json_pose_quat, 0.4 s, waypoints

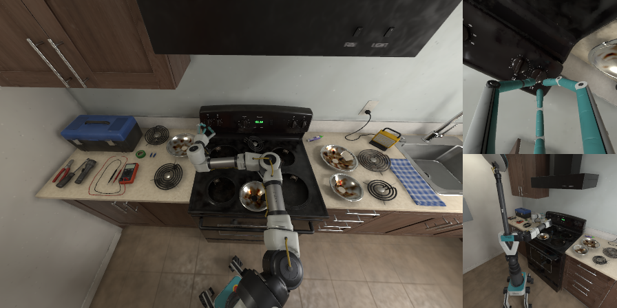R 830 -453 184, 69 -68 -24, 70 71 0, 18, tips 0 -17 197, 12 7 196, -12 7 196. Base. Head -42 50. Camera 148 -60 854, 47 -42 -77, -67 -74 0
{"arm": {"position": [0.830, -0.453, 0.184], "rotation": [0.570, 0.299, 0.729, -0.233], "gripper": 0.018, "thumb": [0.000, -0.017, 0.197], "index": [0.012, 0.007, 0.196], "middle": [-0.012, 0.007, 0.196]}, "base": [0.000, 0.000, 0.000], "head": [-0.735, 0.879]}

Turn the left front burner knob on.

{"arm": {"position": [0.834, -0.455, 0.184], "gripper": 0.040, "thumb": [0.000, -0.027, 0.199], "index": [0.023, 0.013, 0.199], "middle": [-0.023, 0.013, 0.199]}}
